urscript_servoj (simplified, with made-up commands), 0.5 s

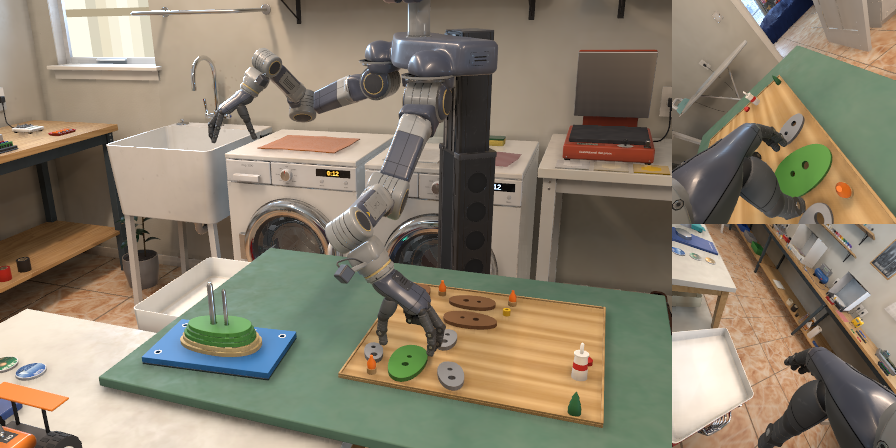R joints 39 75 -59 100 49 -97 43, 541 -174 278, 0 0 -100, 100 0 0, 96, tips 15 -12 123, 21 106 124, 4 106 125, -13 107 122, -28 104 102. L joints 50 58 18 35 -52 -90 85, 300 725 48, -2 -3 -100, 82 -57 0, 77, tips 15 -1 124, 24 -92 125, 6 -93 125, -10 -40 66, -22 -39 59. Torso joints 596. Base. Camera 640 1748 657, -19 -93 -33, -98 21 -3
right: servoj([0.6819, 1.3056, -1.0297, 1.7521, 0.8597, -1.6986, 0.7566])
right: rq_move(0)
right: set_thumb([0.015, -0.012, 0.123])
right: set_index([0.021, 0.106, 0.124])
right: set_middle([0.004, 0.106, 0.125])
right: set_ring([-0.013, 0.107, 0.122])
right: set_little([-0.028, 0.104, 0.102])
left: servoj([0.8711, 1.0039, 0.3080, 0.6044, -0.9021, -1.5660, 1.4800])
left: rq_move(51)
left: set_thumb([0.015, -0.001, 0.124])
left: set_index([0.024, -0.092, 0.125])
left: set_middle([0.006, -0.093, 0.125])
left: set_ring([-0.010, -0.040, 0.066])
left: set_little([-0.022, -0.039, 0.059])
set_torso([0.596])
set_base([0.000, 0.000, 0.0000])

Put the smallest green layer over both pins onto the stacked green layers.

left: servoj([0.8738, 0.9987, 0.3051, 0.5913, -0.9062, -1.5542, 1.5000])
left: set_index([0.024, -0.093, 0.125])
set_base([0.000, 0.000, -0.0003])
